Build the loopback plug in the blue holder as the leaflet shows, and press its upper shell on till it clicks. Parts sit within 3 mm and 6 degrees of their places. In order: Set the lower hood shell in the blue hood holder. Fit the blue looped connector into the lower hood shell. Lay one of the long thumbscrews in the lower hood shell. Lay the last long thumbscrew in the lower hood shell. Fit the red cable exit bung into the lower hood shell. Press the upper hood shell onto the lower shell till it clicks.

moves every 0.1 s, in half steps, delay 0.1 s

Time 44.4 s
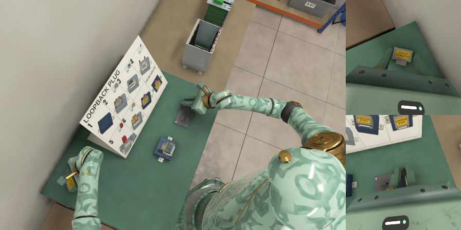C568 R534755373433569527538500593015e642722349 L421759279449581472452500588057e462694225

R496510501
R502508500
R502506500
hold
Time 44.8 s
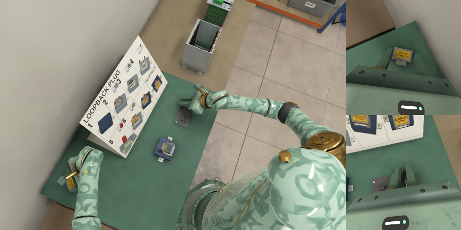C568 R532757374433569527538500593015e641723348 L421759279449581472452500588057e462694225

hold
hold
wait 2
R500498498500500500485
hold
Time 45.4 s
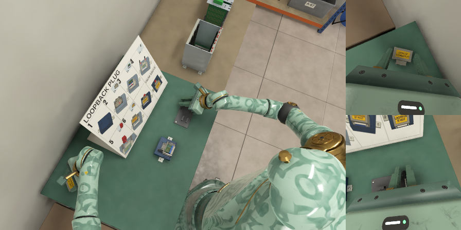C568 R532758374433569528538500592012e641723348 L421759279449581472452500588057e462694225

hold
hold
R500494498
R500484498
R493466485
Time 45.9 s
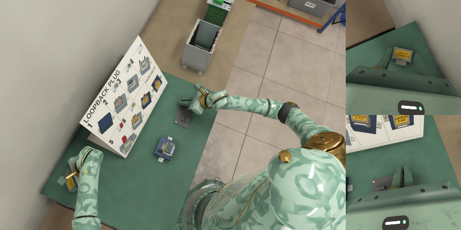C568 R532757374433569527538500593006e641723348 L421759279449581472452500588057e462694225

R481448461e483504496
R469448433e466516487
R461462414e454524477
R457478405e447530471
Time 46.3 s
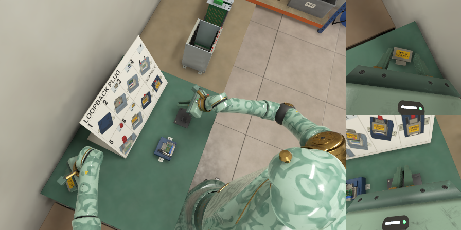C568 R528749367432568527538500593006e637723348 L421759279449581472452500588057e462694225

R454486404e442532461
R454494402502498500500e439532456
R454498402e440528450
R457506405e443526447
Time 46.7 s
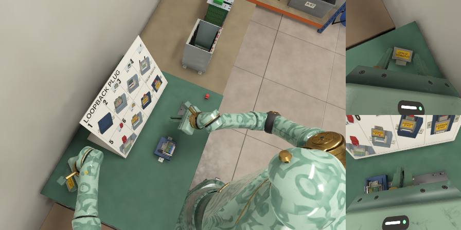C568 R519746347433569528538500593006e625730340 L421759279449581472452500588057e462694225

R460512410
R470520429
R482524455
R491522477
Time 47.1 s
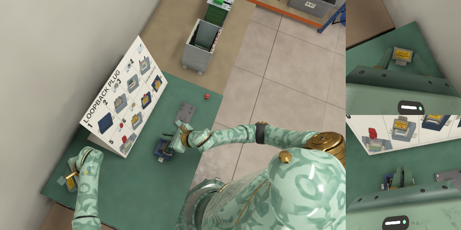C568 R510749328433569528538500593006e614734330 L421759279449581472452500588057e462694225

R498514492
R500508498
hold
hold
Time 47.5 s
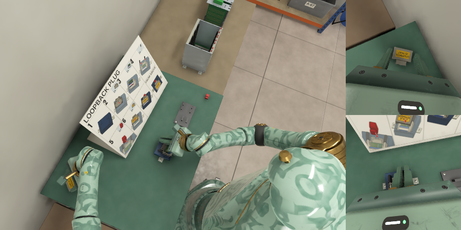C568 R510752326433569528538500593006e614735328 L421759279449581472452500588057e462694225

R502498500
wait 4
R502504500498502502500
R502508500499502504500
R502510500
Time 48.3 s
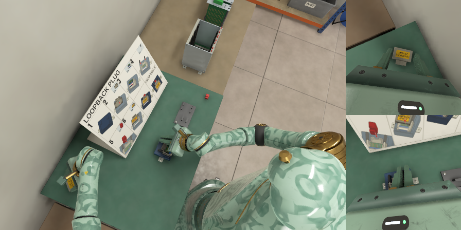C568 R510753326432568528538501592006e614735328 L421759279449581472452500588057e462694225

R502510500
R502508500
R502506500
hold
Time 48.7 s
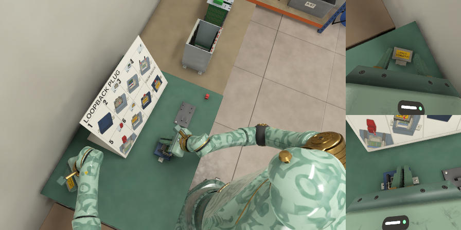C568 R510754326432567528538501592006e615736328 L421759279449581472452500588057e462694225

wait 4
R500500500
R500496500
hold
hold
hold
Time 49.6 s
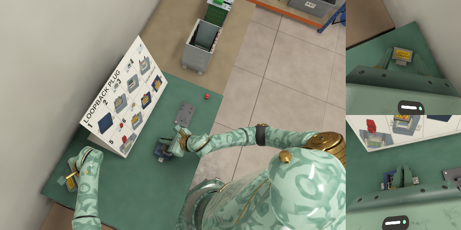C568 R510754326432568528538501592006e615736328 L421759279449581472452500588057e462694225

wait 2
R500500498
hold
R500502498
R502504500
hold
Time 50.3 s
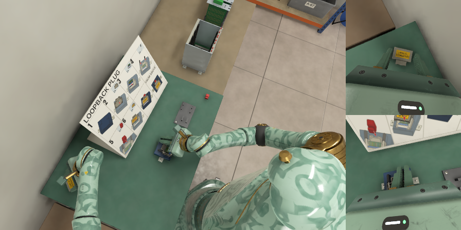C568 R510754326432567528538501592006e615736328 L421759279449581472452500588057e462694225

R502502500
hold
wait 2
R500502500500500500520
hold
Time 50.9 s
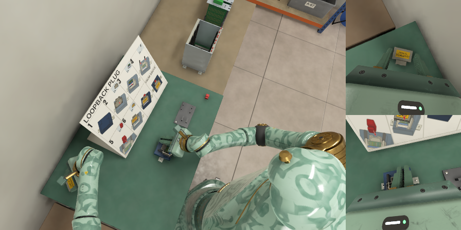C568 R510754326431567528538501592006e615736328 L421759279449581472452500588057e462694225

hold
hold
R502492500
R504484501
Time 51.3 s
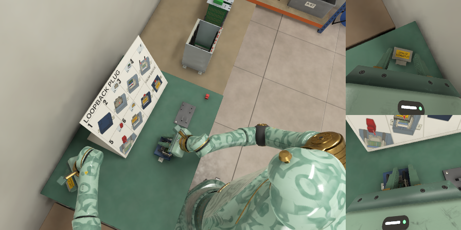C568 R510755326432567528538501592026e615736328 L421759279449581472452500588057e462694225

R514474515500508502500
R530468534500524502500
R543470548500534500500
R548476553500538500500
